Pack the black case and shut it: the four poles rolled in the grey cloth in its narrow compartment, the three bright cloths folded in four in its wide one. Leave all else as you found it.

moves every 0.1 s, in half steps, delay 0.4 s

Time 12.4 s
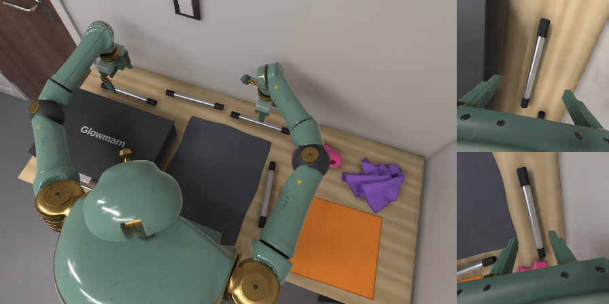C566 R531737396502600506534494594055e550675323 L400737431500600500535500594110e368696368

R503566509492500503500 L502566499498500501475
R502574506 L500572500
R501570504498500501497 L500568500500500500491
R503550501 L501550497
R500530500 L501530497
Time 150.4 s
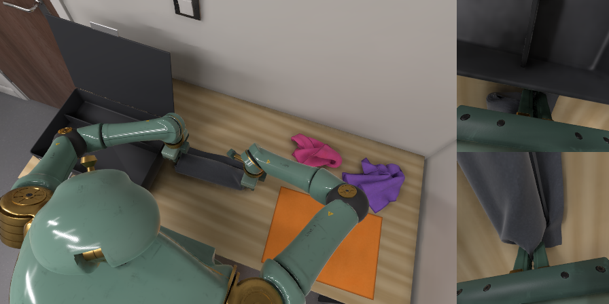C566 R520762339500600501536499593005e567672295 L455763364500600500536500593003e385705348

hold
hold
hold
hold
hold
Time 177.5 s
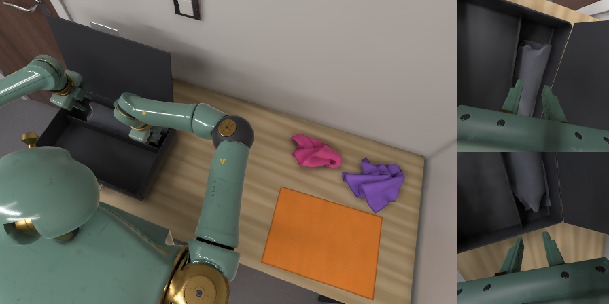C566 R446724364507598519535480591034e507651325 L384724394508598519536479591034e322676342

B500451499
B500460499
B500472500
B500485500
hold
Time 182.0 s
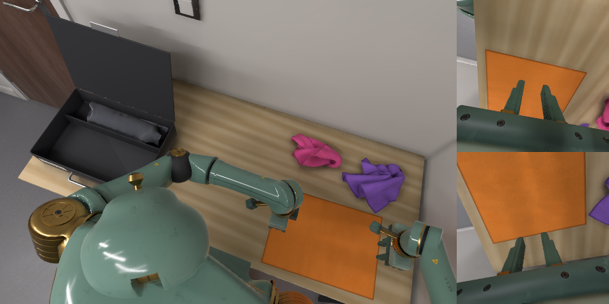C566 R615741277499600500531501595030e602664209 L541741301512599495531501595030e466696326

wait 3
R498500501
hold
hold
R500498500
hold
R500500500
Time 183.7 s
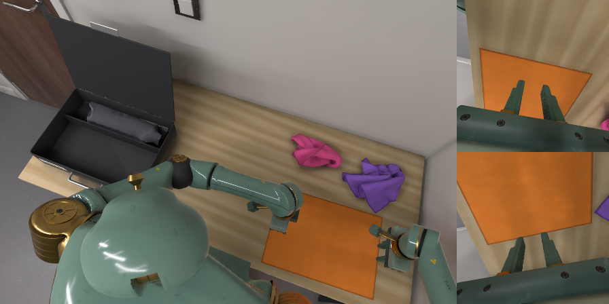C566 R616746277500600500531500595030e603663211 L542746301512599495531501595030e466699324

R501530502 L499532503
R501518502e498506507 L501518502
Re499506498 L500508500
R499502498
hold
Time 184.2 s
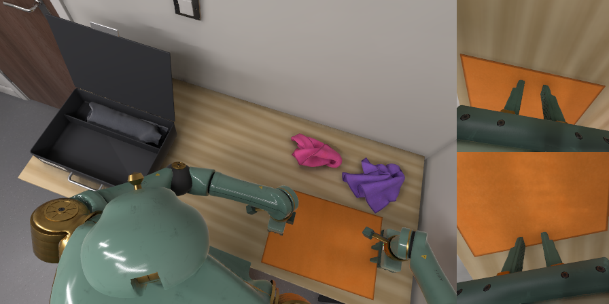C566 R617759278500600500531501595030e605663218 L542759302513599495531501595030e465704321

hold
hold
R499500498 L500502500
R499502498 L500504500
R500504500 L499504498
R498504501 L499504498
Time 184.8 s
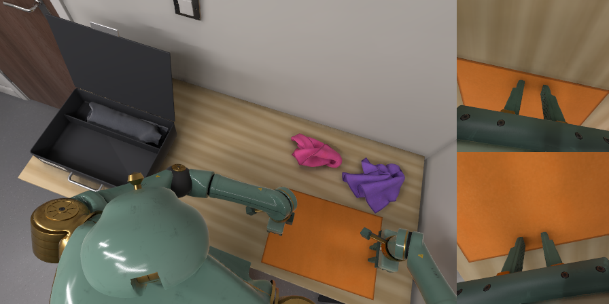C566 R617761278500600500531500595030e605664219 L542761303513599495531501595030e464705320

R498506501 L500506500
R500504500500500500494 L500506500500500500494
L500508500
L500506500
hold
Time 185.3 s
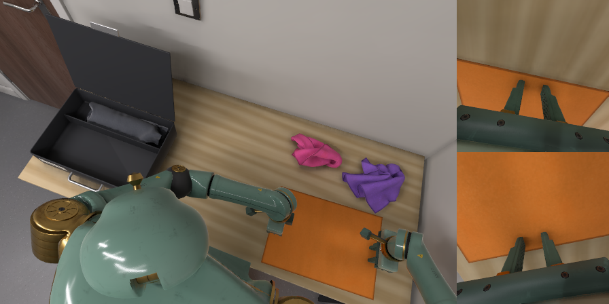C566 R617762278500600500531500595030e605664220 L542762302513599495531501595030e464705320

R500504500500500500496 L500506500500500500495
hold
R499504498500500500494 L500504500500500500494
hold
R499506498500500500495 L500506500498500501496
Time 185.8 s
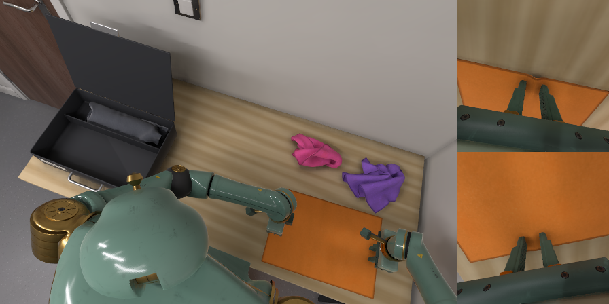C566 R617762278500600500531500595020e605664220 L542762302513599495532500595020e464705320

hold
R500504500500500500497 L500504500500498500497
hold
L500506500500500500495
hold
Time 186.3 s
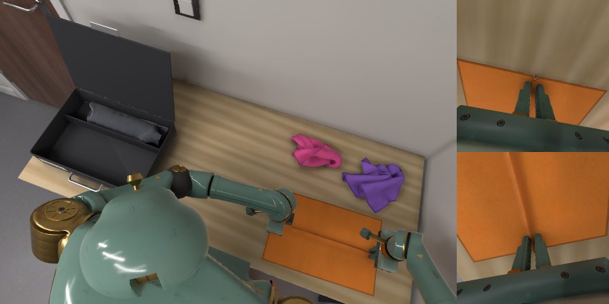C566 R617762278500600500531500595009e605664220 L542762302513599495532501595010e464705320

hold
hold
hold
hold
hold
hold
L500504500
R499506498
hold
R499504498 L500506500
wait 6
R500506500 L498504501
hold
L500506500
R499504498
hold
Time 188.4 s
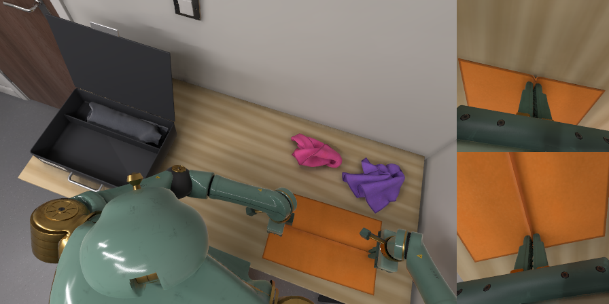C566 R617762278500600500531500595004e605664220 L542762302513599495531501595003e464705319

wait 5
R500506500 L500504500
hold
hold
R499504498 L500506500
hold
hold
hold
R500506500
L500504500
hold
R499504498
L500506500
hold
hold
hold
R500506500 L500504500
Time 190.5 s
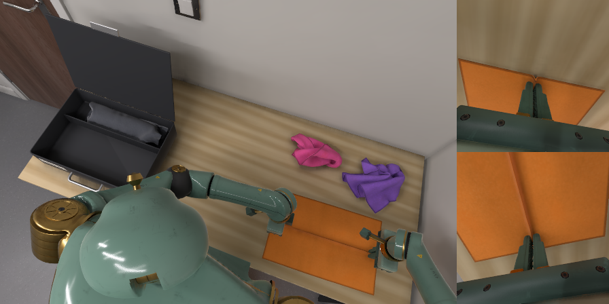C566 R617762278500600500531500595004e605664220 L542762302513599495531501595003e464705320

hold
hold
R499504498 L500506500
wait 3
R500506500 L500504500
hold
hold
L500506500
R499504498
hold
hold
R500496500 L500496500
R500484500 L500484500
R500462500 L500462500
R499444498 L498444501
R497438499 L498436501
R498438501 L498436501
R498438501 L496436501
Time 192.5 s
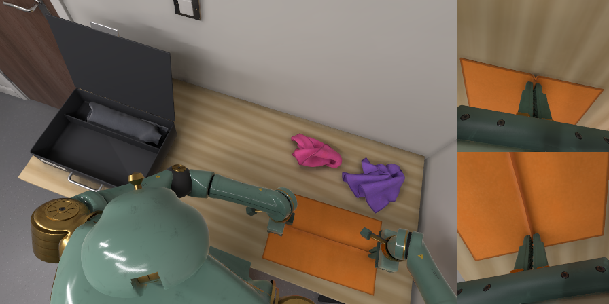C566 R617759278500600500531500595004e604664217 L542760302513599495531501595003e464704321

R494436502 L494436500
R489436504 L488436502
R482438504498498501500 L482438504
R477442506 L477442506
R472446505 L470446506
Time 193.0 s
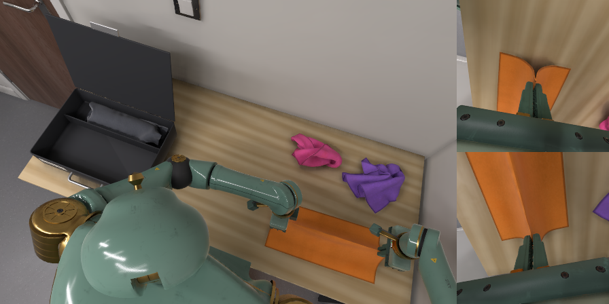C566 R617744278500600501531499595004e603663211 L542744303514599495531501595003e466698325

R465454508 L463454508501500502500
R458464512500502500500 L458464512
R448478515 L449478517501502504500e467486532
R442488517 L444490521e460494530
R439494518 L440498522501500504500e454496532
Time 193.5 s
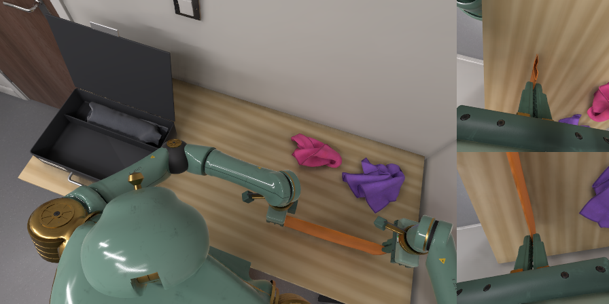C566 R612727279500600500530500595004e601662207 L537727304514599495531501595003e464689333

R437498519 L436500522502500506500e451496531
R437500519501502502500 L436502523
R435500520 L436502523501502504500
R435500520 L436502522499502504500
R437500519 L438500523502502506500
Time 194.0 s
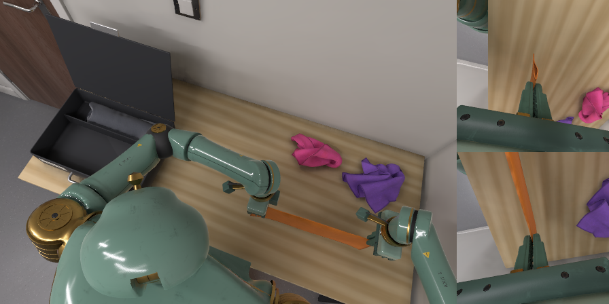C566 R597721283501600500531500595004e603661210 L523722308512599496532500595003e454685342

R436500517500502500500 L438500523e446496520
R436498517e507486552 L438502523501500504500e442500517
R437498519 L436502523501500504500e441498513
R437498519501500502500 L436500522501502504500e441494511
R437500519501502502500 L437500521501502504500e440494510
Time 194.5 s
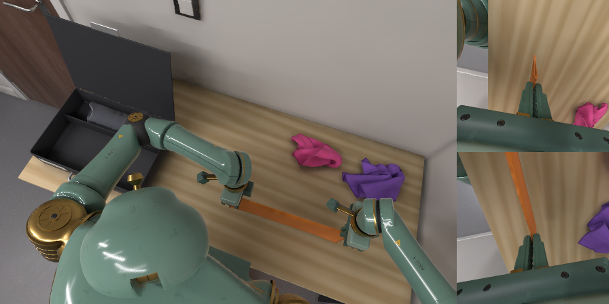C566 R580722288500600500532500595004e605660220 L505722314509600497533500594003e439683349

R437500519 L438500523502500506500e439494508
R437500519 L438500523
R437498519 L438500523501502504500
R436498517501502502500 L437500521501502504500
R437498519 L437500521501502504500
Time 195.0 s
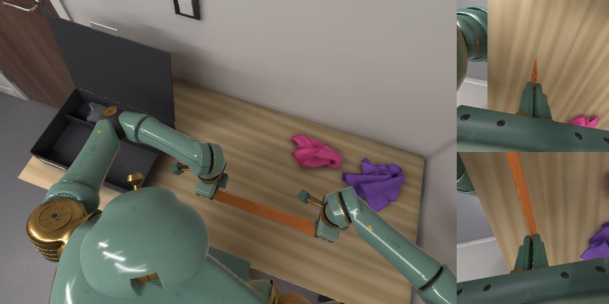C566 R562722293500600500534500594004e606657237 L488722320506600498534500594003e422683353

R437500519 L437500521501502504500e433500489
R437500519 L438500523502500506500
R439498518500502500500 L440500522
R444498517 L444500521501502504500
R458500512 L458500514
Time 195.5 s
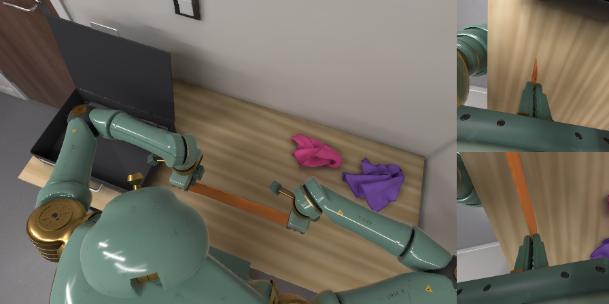C566 R545722299500600500535500594004e603656257 L471722326504600499535500594003e403681353

R473500507501500502500 L475500508
R488500502 L489500504503500501500
hold
L499498498
hold
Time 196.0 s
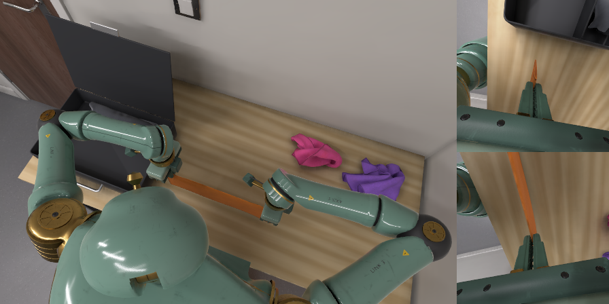C566 R529722303501600500536500593004e595657275 L456722332501600499536500593003e386680348

hold
hold
hold
R502498499
hold
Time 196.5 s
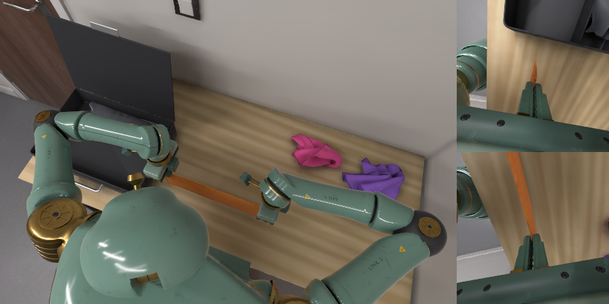C566 R527722304500600500536500593004e595657277 L454722332500600500536500593003e385680348

hold
hold
R499500498
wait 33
R502500499 L500500500
R503504501498500501500 L503506501498500501500
R506512504496500501500 L506512504496500501500
R512524511494500502500 L509522509495500504500
R516532516494500502500 L515530514493500504500
R518536517492500503500 L519534519492500503500e518534496
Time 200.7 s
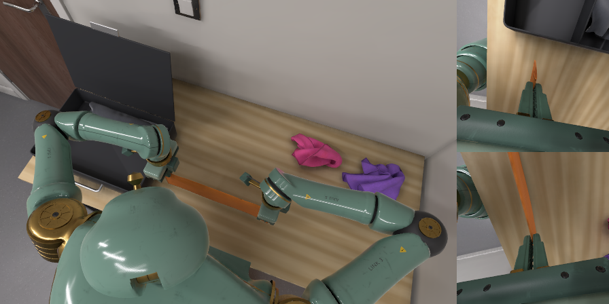C566 R528722304500600500536500593004e595657276 L454722332500600500536500593003e385680348

R519534519492500503500 L518534521492500503500
R518532523491500503500 L516534524492500503500
R518532528491500503500 L517532526492500503500
R518532528492500503500 L518530528492500503500
R518530528492500503500 L516530530492500503500
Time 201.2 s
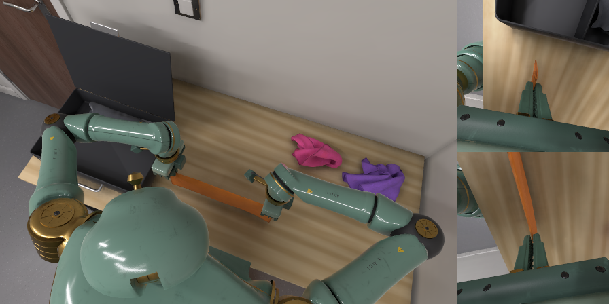C566 R531729307498600494536506593004e595661276 L457729336497600494536507593003e388685348

R518530528492500503500 L518530528492500503500
R518530530492500503500 L518530528492500503500
R518530530492500503500 L516530530491500505500
R516530530492500503500 L516530530491500505500
R514530529491502503500 L514530529492500503500
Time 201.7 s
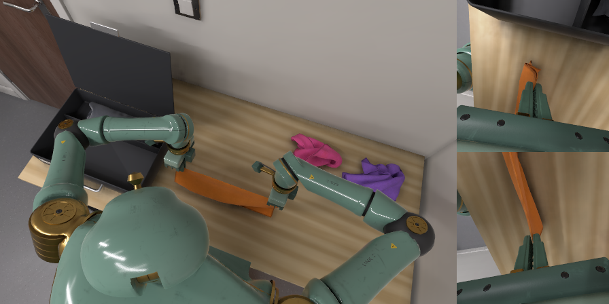C566 R536739315494599485535516592004e593666279 L463739344494599485536516592003e395692347

R514530529491500503500 L512530530492500503500
R514530529491500503500 L512530530491500503500e534518495
R514530529491500503500 L513530532491500503500
R513530532491500503500 L513530532491500503500
R513530532491500503500 L513530532491500505500
